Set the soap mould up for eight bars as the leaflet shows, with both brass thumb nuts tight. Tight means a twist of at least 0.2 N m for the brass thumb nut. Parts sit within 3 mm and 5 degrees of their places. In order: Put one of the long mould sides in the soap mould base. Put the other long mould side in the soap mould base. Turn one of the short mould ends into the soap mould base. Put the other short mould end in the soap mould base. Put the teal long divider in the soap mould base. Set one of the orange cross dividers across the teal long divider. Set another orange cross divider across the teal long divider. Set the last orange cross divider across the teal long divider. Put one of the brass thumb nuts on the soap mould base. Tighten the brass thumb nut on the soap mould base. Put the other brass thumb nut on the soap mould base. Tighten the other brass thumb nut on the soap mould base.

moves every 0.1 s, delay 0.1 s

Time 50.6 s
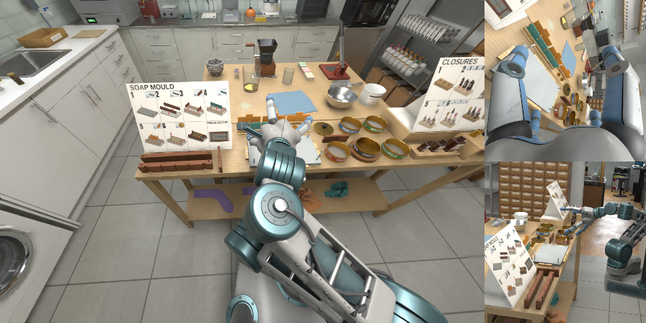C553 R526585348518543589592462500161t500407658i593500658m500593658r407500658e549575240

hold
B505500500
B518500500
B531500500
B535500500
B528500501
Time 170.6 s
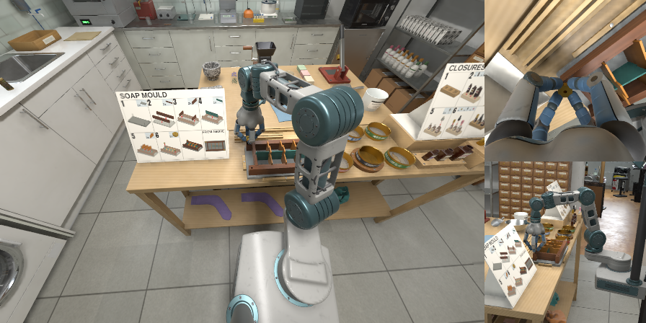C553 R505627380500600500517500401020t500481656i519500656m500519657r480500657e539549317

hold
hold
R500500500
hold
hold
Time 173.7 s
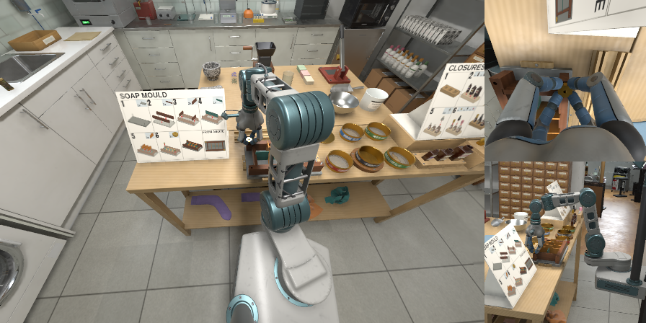C553 R505629380500600500577500564020t500481656i519500656m500519656r480500657e523548312

R500501500500555500500
R500501500501555500500
R500501500501555500500
R500501500500555500500
R500501501500553500500
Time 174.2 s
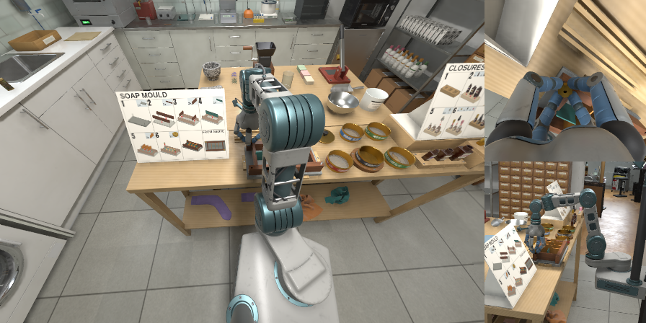C553 R505629380500600500595500469020t500481656i519500657m500519656r481500657e519548311

R499501500500546500500
R500501500500536500500
R500501500500520500500
hold
hold
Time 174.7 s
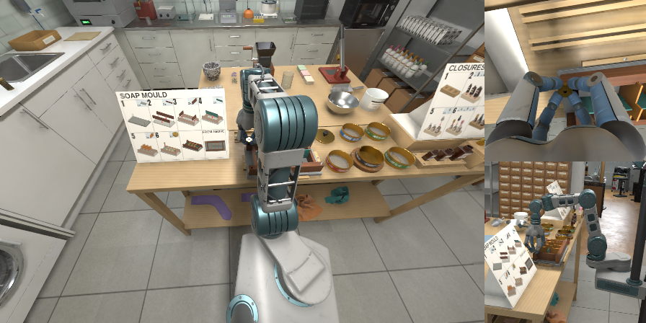C553 R506629380500600500566500425020t500481656i519500657m500519656r481500657e517549310

hold
Rt500509495i483500491m500483491r517500491
Rt500499500i499500500m500499500r499500500
Rt500498500i502500500m500502500r498500500
Rt500497500i503500500m500503500r497500500
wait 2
R500500501500493500500
R500500500500479500500i502500500m500501500r499500500
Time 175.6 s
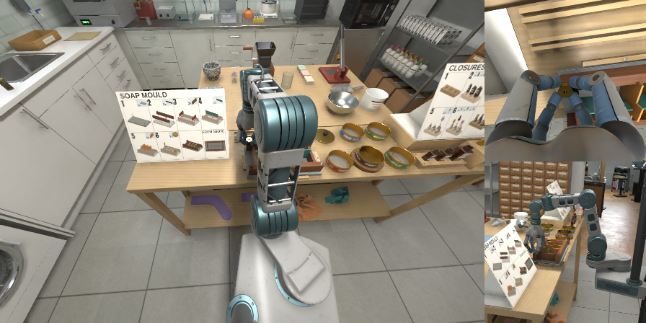C553 R505629380500600500567500426027t500477656i522500657m500523657r477500657e517549310

R500500500500464500500r498500500
R500500500500453500500m500501500
R500500500500446500500t500499501i501500500m500501500
R500500500500444500500t500498501i501500500m500502500e504499501
R501499500500443500500r499500500
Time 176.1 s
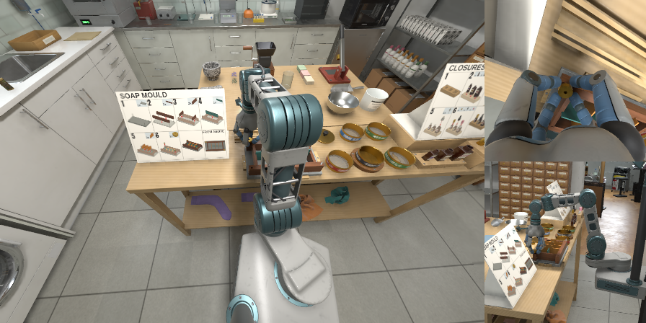C553 R505629380500600500600500494029t500476656i524500657m500524657r475500657e520548311

R500499500500443500500t500498501i501500501m500502501
R501500500500443500500
R500500500499444500500
R500500500499444500500
R500500500500443500500
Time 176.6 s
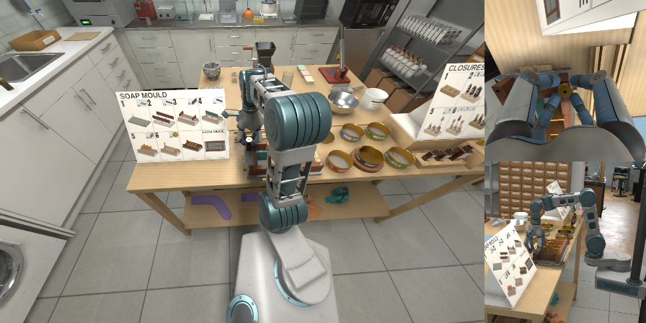C553 R505629380500600500556500583033t500474658i526500658m500526658r474500657e524548312

R500500500500443500500
R500499500500444500500
R500499500499444500500
R500499500499443500500
R500500500500443500500
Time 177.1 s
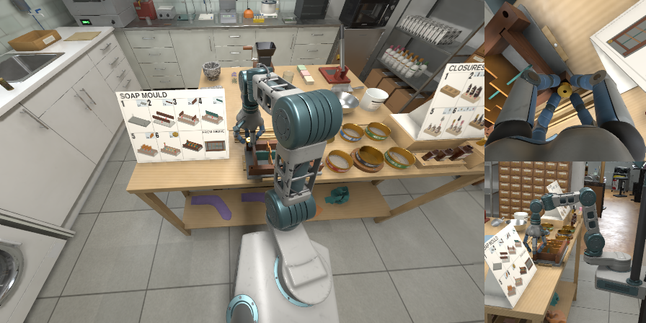C553 R505629380500600500457500590033t500474658i526500658m500526658r474500657e529548314

R500500500500444500500
R501500500500444500500
R500500500500443500500
R500500500500443500500
R500499500499444500500
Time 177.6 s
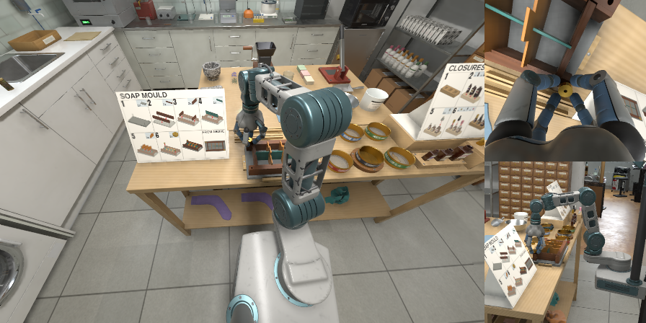C553 R505629380500600500400500507033t500474658i526500658m500526658r474500657e533548315

R500499500499444500500
R500500500500443500500
R501500500500443501500
R500500500500444501500
R500500500500449500500
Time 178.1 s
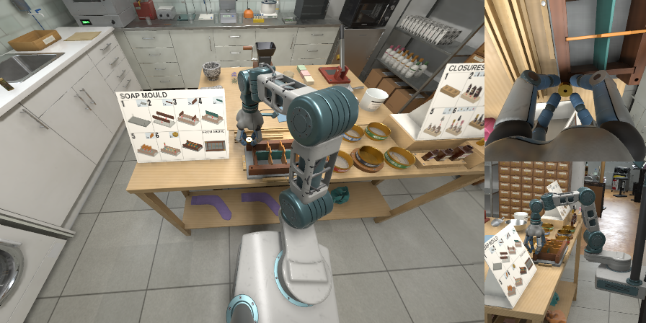C553 R505629380500600500443500418033t500474658i526500658m500526658r474500657e537549317

R500500500500457500500
R500499500500471500500
R501499500500487500500
hold
R500500500
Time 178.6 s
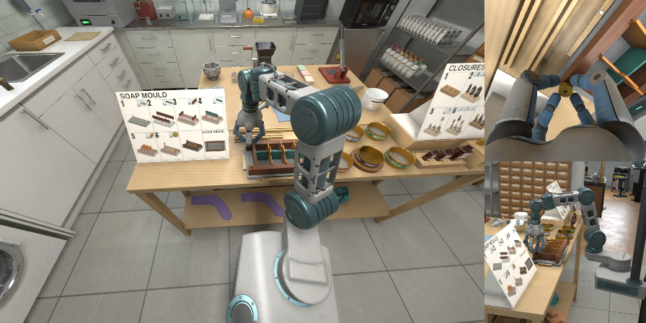C553 R506629380500600500495500400033t500474658i526500658m500526658r474500657e538549318

hold
Rt500505500i494500500m500494500r504500501
hold
Rt500506500i494500500
Rt500506500m500499500r506500500
Rt500501499i499500499r506500499
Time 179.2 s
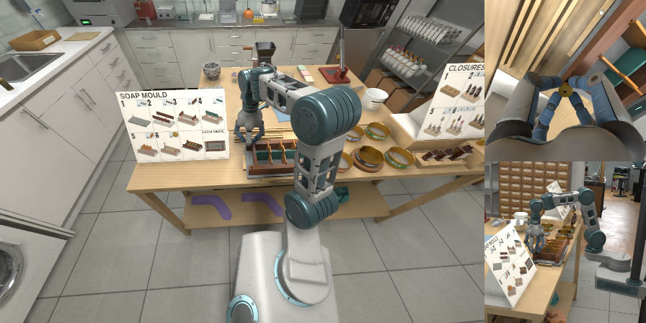C553 R505629380500600500494500400025t500479658i521500658m500523658r477500658e538549318

Rt500505497i491500496m500491496r508500496
Rt500512493i478500489m500478489r519500490
Rt500517491i473500484m500473485r524500485
R500500500501507500500t500516492i474500485r524500486
R500500500501519500500m500475486
R500499500500533500500i475500486
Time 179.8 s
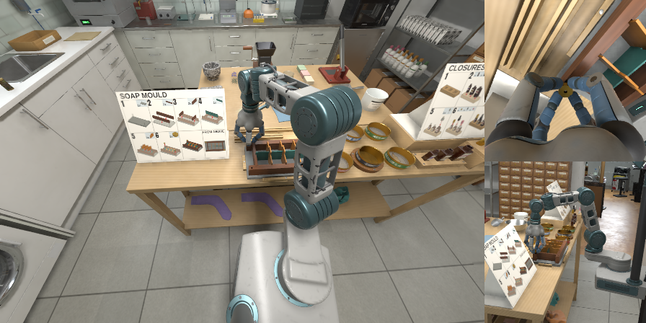C553 R505629380500600500487500401021t500481657i519500657m500521657r480500657e538549317

R500499500500544500500t500516492i474500485m500474485r525500486
R500500500500550500500t500518490i471500482m500470482r528500483
R500500500500553500500t500520489i468500479m500468480r531500480
R499499500500553500500t500521488i466500478m500466478r532500479
R499499500500553500500
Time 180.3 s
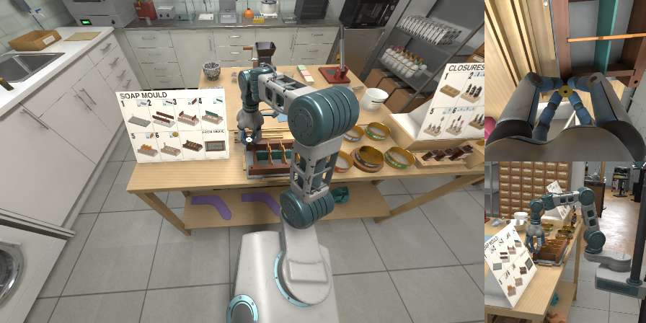C553 R506629380500600500417500445020t500481656i519500657m500520657r480500657e535549316

R499499500501553500500m500467479
R499499500501553500500e489499495
R499499501500553500500
R499499501500553500500
R500499501500552500500
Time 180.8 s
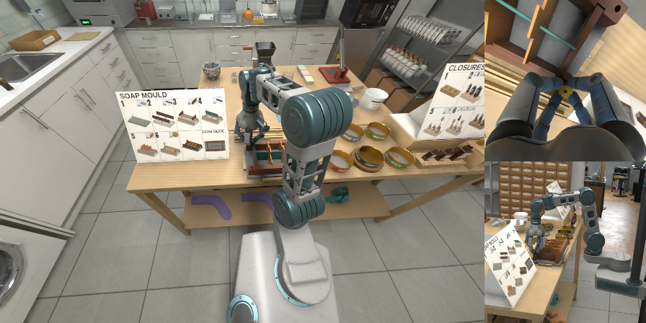C553 R506629380500600500407500538020t500481656i519500657m500520657r480500657e531548314

R500499501500553500500
R500499501500553500500
R499499501500553500500
R499499501500553500500
R500499501500553499500
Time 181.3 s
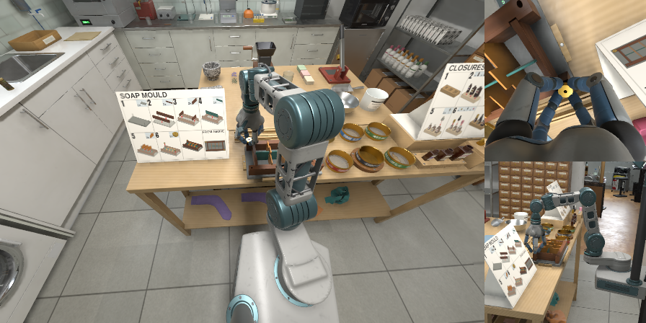C553 R505629380500600500479500598020t500481656i519500657m500520657r480500657e527548313

R500499501500553499500
R500499501501553500500
R500499501501552500500
R500499501500553500500
R500499501500553500500
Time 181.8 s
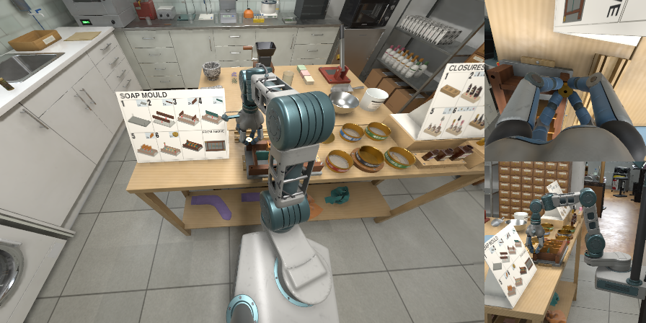C553 R505629380500600500569500573020t500481656i519500657m500520657r480500657e523548312

R500499501500553500500
R501499501500553500500
R501499501500553500500
R501499500501553500500
R500499500501553499500
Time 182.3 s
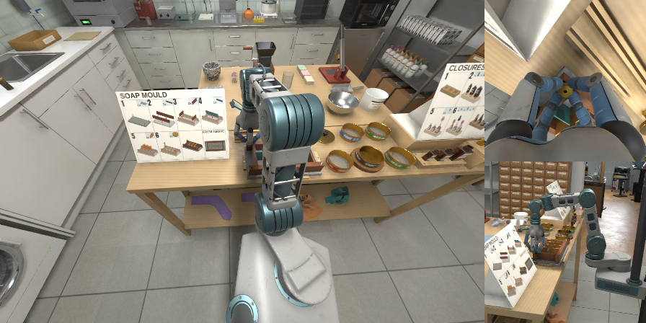C553 R505629380500600500599500484020t500481656i519500657m500520657r480500657e519548311

R500499500500548500500
R500499500500539500500
R501499500500527500500
hold
R500499500500503500500t500518491i469500481m501470482r529500482
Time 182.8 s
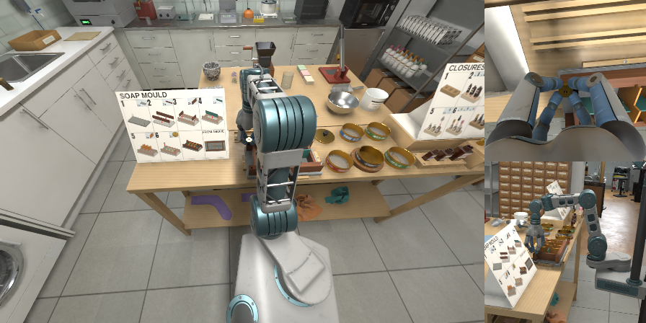C553 R506629380500600500565500424020t500481656i519500657m500520657r480500657e517549310

Rt500514494i475500486m501476487r523500487
Rm501476487
Rt500507497i487500494m501487494r512500494
Rt500500499i499500500m500499500r501500500
Rt500498500i502500500m500502500r498500500
Rt500496500i504500500m500504500r496500500
hold
Rt500498499
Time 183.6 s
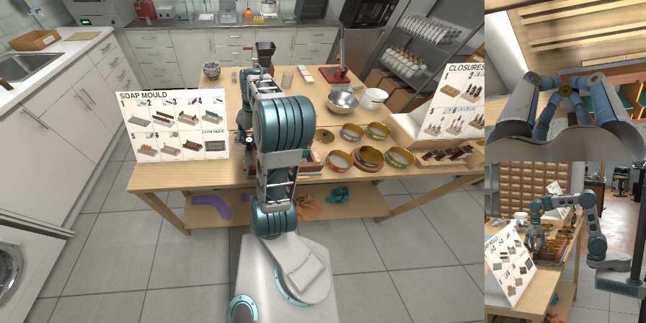C553 R505629380500600500565500424027t500478657i523500658m500524658r477500658e516549310

Rt500498500i503500500r498500500
Rm500501500
R501500500500493500500t500498501
R501500500500481500500
R500500500500467500500
R500500500500456500500
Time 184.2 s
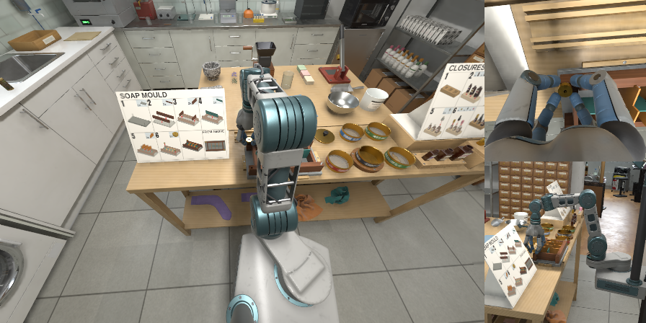C553 R506629380500600500578500437032t500475657i526500658m500526658r474500658e517549310

R500500500500450500500
R500500500500447500500
R500500500500447500500
R500500500499447500500
R500500500499448500500
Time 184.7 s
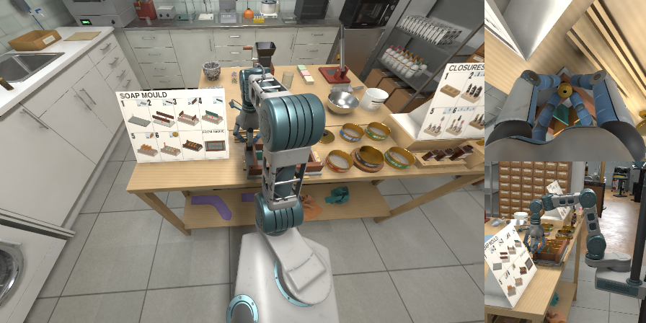C553 R505629380500600500597499525032t500475658i526500658m500526658r474500658e521548311

R500500500500448500500
R500500500500447501500
R500500499500447500500
R501500500500448500500
R500500500499448500500
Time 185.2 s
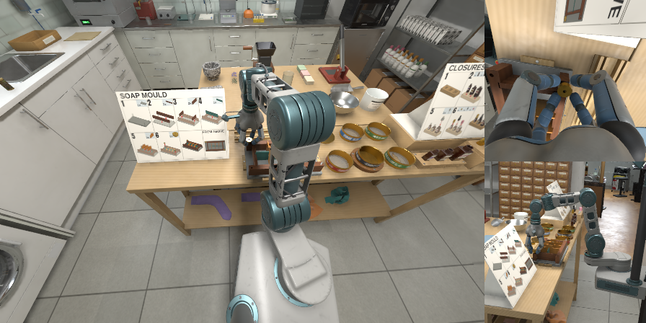C553 R505629380500600501534499594032t500475658i526500658m500526658r474500658e525548312

R500500500499447500500
R500500500500447500500
R500499500500448500500
R501500500500448500500
R500500500500447500500
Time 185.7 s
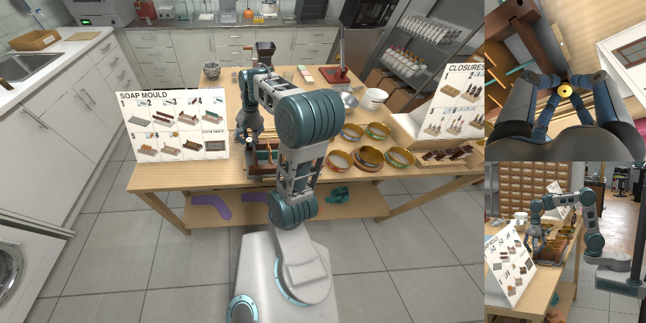C553 R505629380500600500442500581032t500475658i526500658m500526658r474500658e530548314

R500500500500447500500
R500500500500448500500
R500500500500448500500
R500499500500447500500
R500500500500447500500
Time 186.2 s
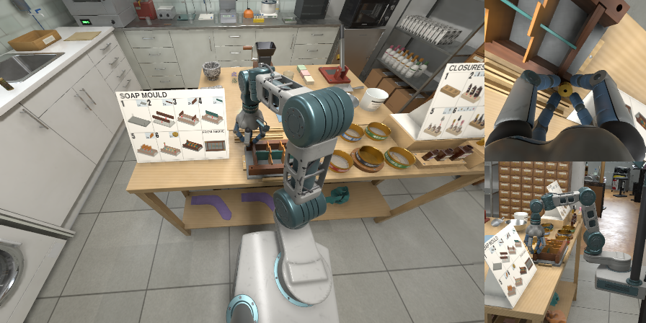C553 R505629380500600500400500498032t500475658i526500658m500526658r474500658e534548315

R500500500500448500500
R500500500500448500500
R500500500500447500500
R500500500500447500500
R501500500500452500500
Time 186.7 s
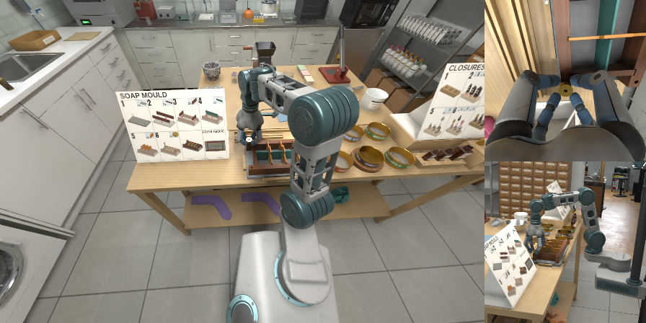C553 R505629380500600500445500416032t500475658i526500658m500526658r474500658e537549317

R501500500500461500500
R500500500500474500500
R500500500500488500500
hold
hold
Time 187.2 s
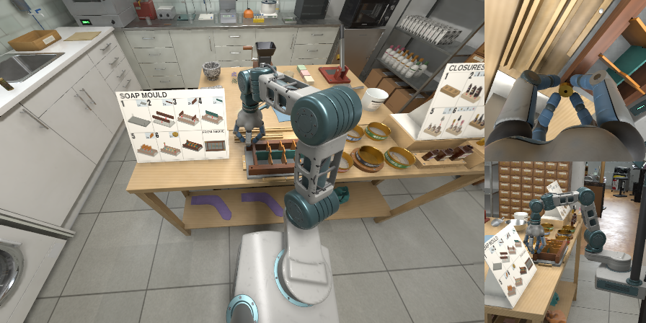C553 R505629380500600500493500400032t500475658i526500658m500526658r474500658e538549318

Rt500505500i494500500m500494500r505500500
R500499500500500500500
Rt500505500i494500500r505500500
R500500500t500505500i493500500m500499500r505500500
Rt500501500i497500499m500497499r501500500
Rt500509496i485500493m500484493r513500494
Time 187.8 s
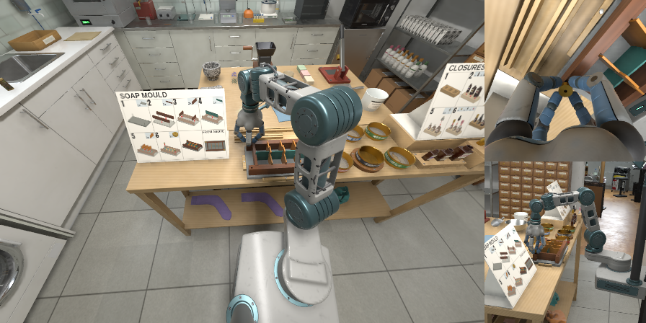C553 R505629380500600500493500400024t500480658i521500659m500522659r479500658e538549318

Rt500516490i473500483m500472484r525500485
Rt500522486i465500476m500464477r534500478
R500500500500502500500t500521487i466500477
R500499500500514500500m500466478r532500479
R499499500500528500500t500515492i474500484m500473484r525500485
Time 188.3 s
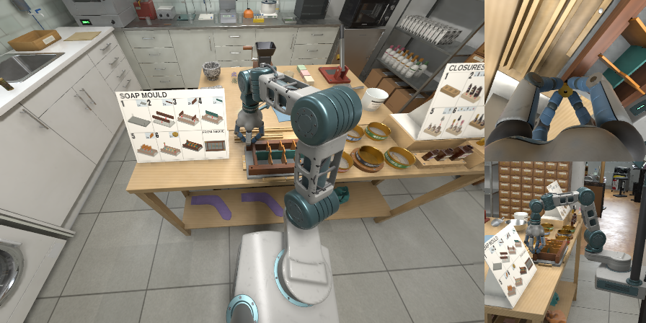C553 R505629380500600500485500401020t500481656i519500658m500520658r481500657e538549318

R499499500501542500500i474500485r524500486
R500499500501551500500t500517491i471500482m500470482r527500483
R500499500500556500500t500519489i468500479m500468479r530500480e491498496
R499499500500557500500t500520489i467500478m500466478r532500479
R499499500500557500500
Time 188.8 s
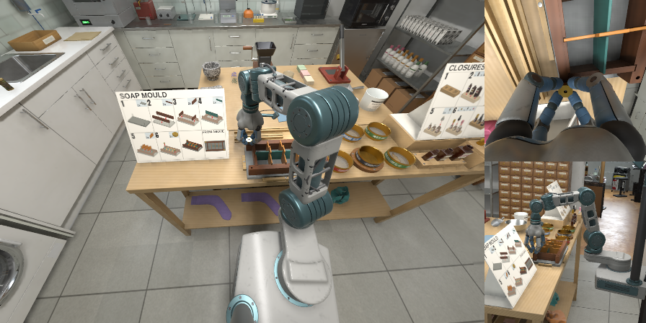C553 R506629380500600500413500452020t500481656i520500658m500520657r481500657e535549316

R499499500501556500500
R499499500500557500500
R499499500500557500500
R499499501500556500500
R499499501500556499500
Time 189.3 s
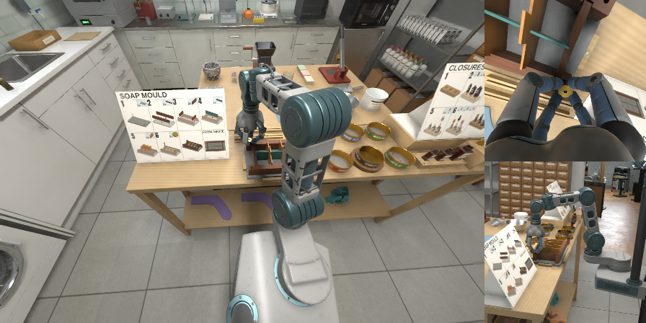C553 R505629380500600500414500551020t500481656i519500658m500520657r481500657e531548314

R499499501500557500500
R499499501500557500500
R499499501500557500500
R499499501500557500500
R499499501501556500500
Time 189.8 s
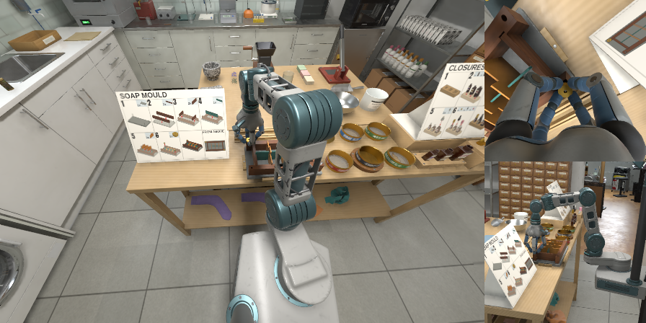C553 R505629380500600500501500600020t500481656i519500658m500520657r481500657e527548313

R499499501501556499500
R499499501500557500500
R500499501500557500500
R500499501500556500500
R500499501500557500500
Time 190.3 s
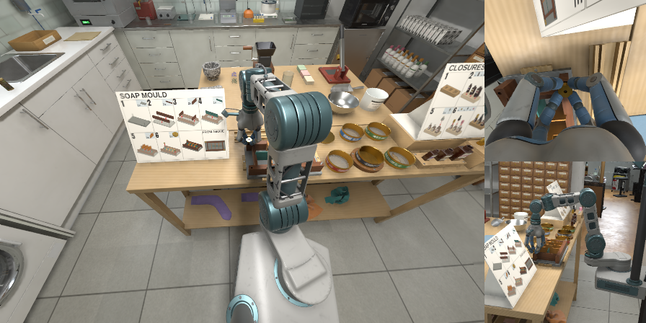C553 R505629380500600500587500550020t500481656i519500658m500520657r481500657e522548312

R500499501500557500500
R500499501501557500500
R500499501501557500500
R500499500500555500500
R500499500500547500500
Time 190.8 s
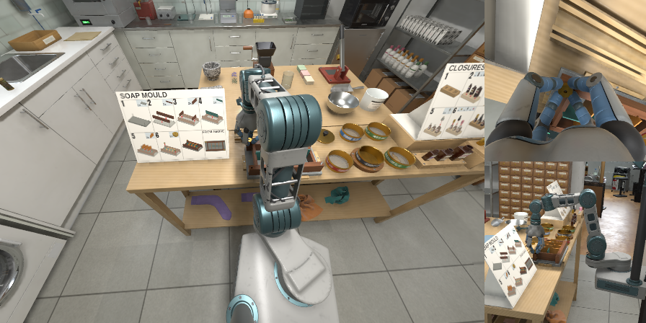C553 R505629380500600500587500451020t500481656i519500658m500520657r481500657e518549311

R500499500500537500500
R500499500500521500500
hold
Rt500517491i470500481m500469481r529500482
Rt500513494i475500486m500475486r523500487
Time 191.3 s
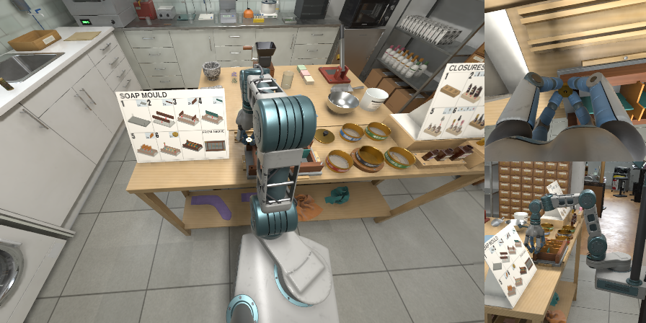C553 R505629380500600500565500424020t500481657i520500658m500520658r481500657e517549310

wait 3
R500498500
hold
hold
Rt500507497i487500494m500487494r512500494
Rt500499500i501500500m500499500r501500500
Rt500498500i502500500m500502500r498500500
Rt500496500i504500500m500504500r496500500
Rt500496499i503500499m500504499r496500499
R500500500
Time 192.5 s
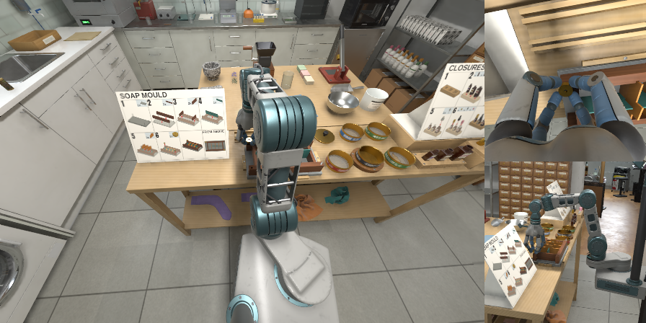C553 R505629380500600500566500424028t500477657i523500658m500524658r477500657e517549310

Rt500498500i503500499r498500500
Rt500499501i502500500
R500500500500493500500t500499501
R500500500500480500500r499500500
R500500500500465500500
R500500500500452500500
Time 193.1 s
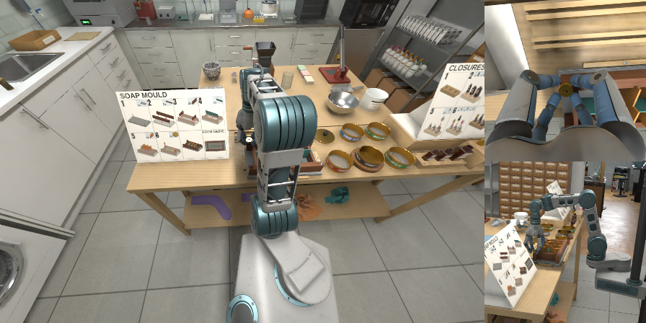C553 R505629380500600500579500439032t500474657i526500658m500526657r475500657e518549311

R501500500500446500500
R501500500500444500500
R500500500500443500500
R500500500500443500500
R500500499499443500500
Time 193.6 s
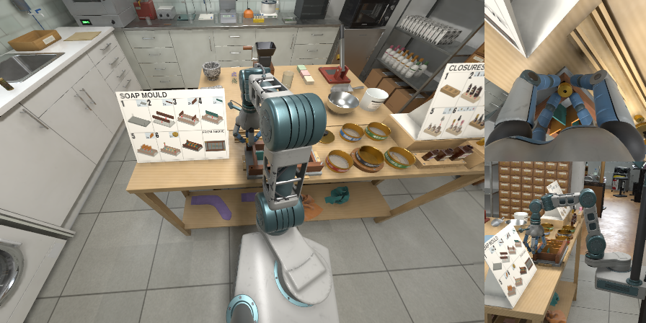C553 R505629380500600500594499534033t500474657i526500658m500526657r474500657e522548311

R500500499499444500500
R500500500500444500500
R500500500500443501500
R500499500499443500500
R501500500499444500500
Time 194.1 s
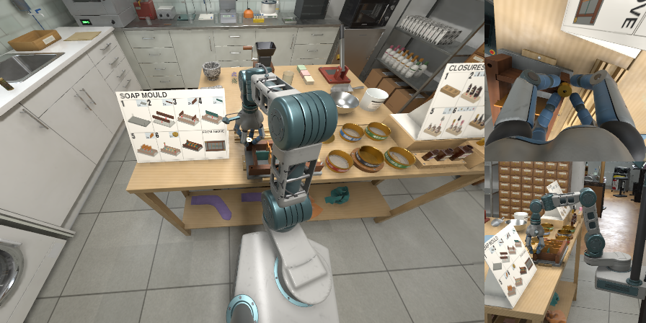C553 R505629380500600500518500598033t500474657i526500658m500526657r474500657e526548313

R500500500500444500500
R501500500500444500500
R500500500500443500500
R500500500500443500500e505500502
R500500500500444500500
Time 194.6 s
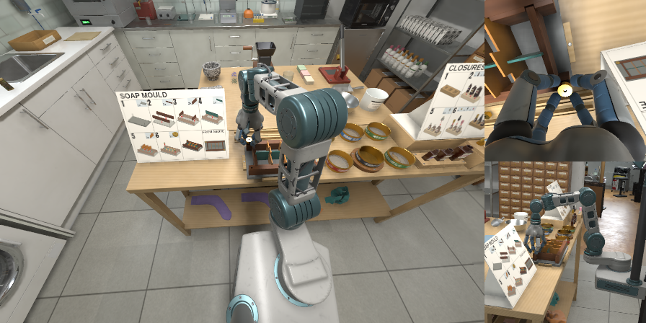C553 R505629380500600500424500565033t500474657i526500658m500526657r474500657e531548314

R500499500500444500500
R501500500500443500500
R500500500500443500500
R499500500500444500500
R500500500500444500500
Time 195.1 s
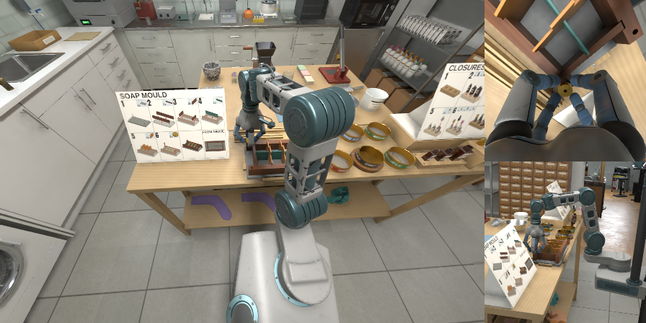C553 R505629380500600500405500468033t500474657i526500658m500526657r474500657e535548316

R501500500500443500500
R500499500500443500500
R500500500500449500500
R500500500500458500500
R500500500500471500500
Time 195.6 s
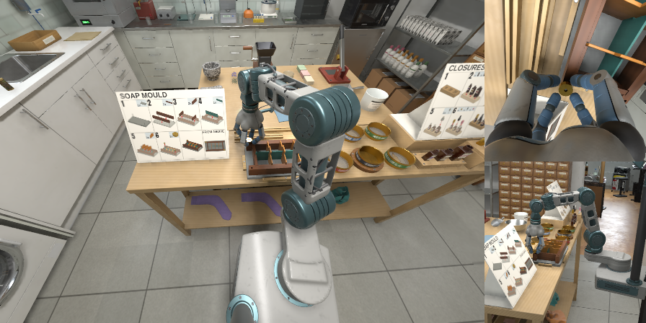C553 R505629380500600500474500403033t500474657i526500658m500526657r474500657e538549317

R500500500500487500500
R500500500500497500500
hold
hold
Rt500504500i495500500m500495500r504500500
hold
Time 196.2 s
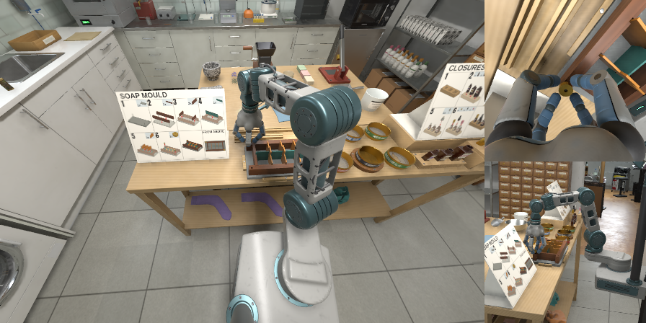C553 R505629380500600500493500400032t500475657i526500658m500525658r475500657e538549317

Rt500505500i495500500m500495500
Rt500505500m500495500r504500500
Rt500502500i500500499m500500499r504500500
Rt500499500m500500499r504500500
Rt500505498i492500497m500492497r505500498
Rt500513494i479500491m500479491r516500492
Rt500518491i473500486m500473486r522500487
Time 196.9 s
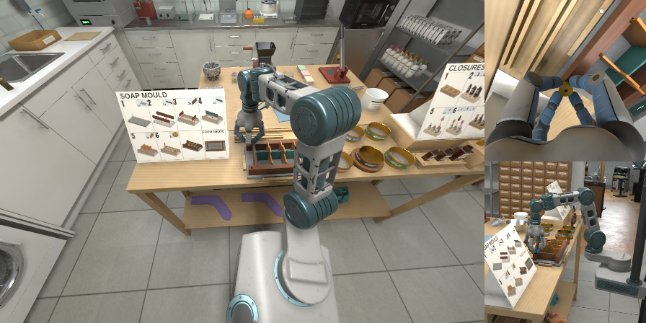C553 R505629380500600500493500400023t500479657i522500657m500521658r480500657e538549317

Rr522500487
R500499500500507500500r522500487
R500499500500519500500i475500486m500474485r522500487
R500499500500533500500t500517491i474500485r523500486
R500499500500544500500t500518490i472500484m500471483r525500485
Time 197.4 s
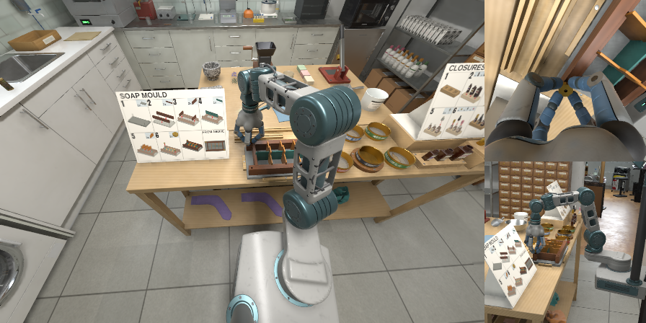C553 R505629380500600500474500403021t500481657i521500657m500520657r481500657e537549317

R500499500500550500500t500520488i469500481m500469480r528500482
R500499500501553500500t500522488i467500479m500466478r530500480
R500499500501553500500
R500499500500553500500t500521488
R500499500500553500500
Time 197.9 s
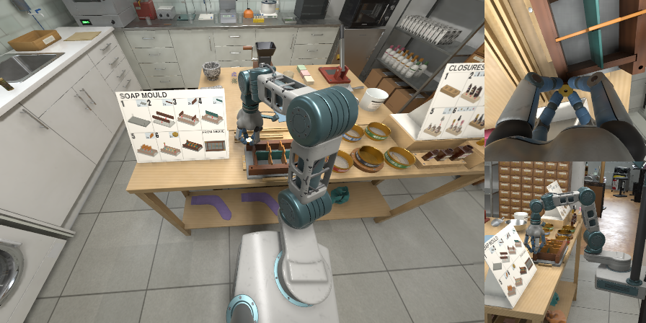C553 R505629380500600500407500463020t500481657i520500657m500520657r481500656e534548316

R499499500500552500500
R499499500500552500500
R499499500500553500500
R499499500500553500500
R499499500500552500500
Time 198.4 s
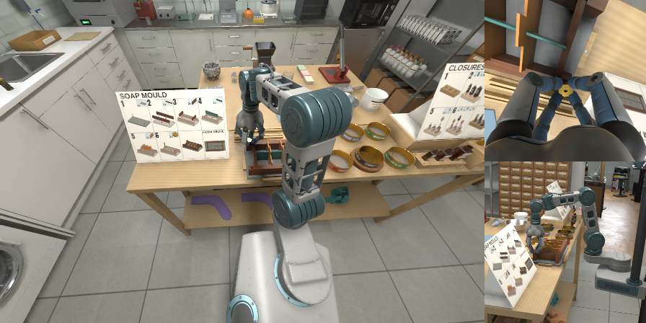C553 R505629380500600500417500556020t500481657i520500657m500520657r481500656e531548314

R499499500500552500500
R499499500500553500500
R499499500500553500500e487500497
R499499500500552500500
R499499501500552500500
